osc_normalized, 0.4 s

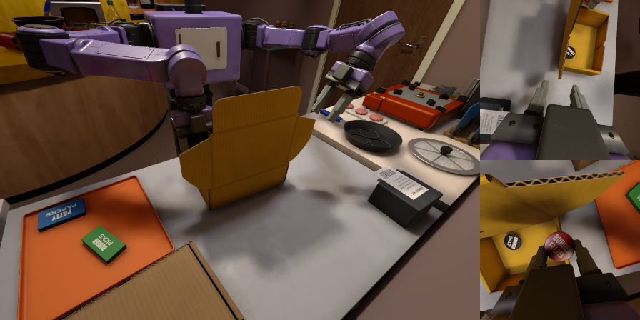R 559 -189 132, 26 -2 -97, -8 -100 0, 55. L 633 141 223, -3 -51 -86, -100 0 3, 45. Base. Camera 981 -323 467, -68 40 -62, 49 87 4

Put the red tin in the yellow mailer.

[0.096, 0.340, -0.309, -0.005, -0.006, 0.032, -0.10, 0.000, 0.000, 0.000, 0.000, 0.000, 0.000, 0.05, 0.000, 0.000, 0.000]
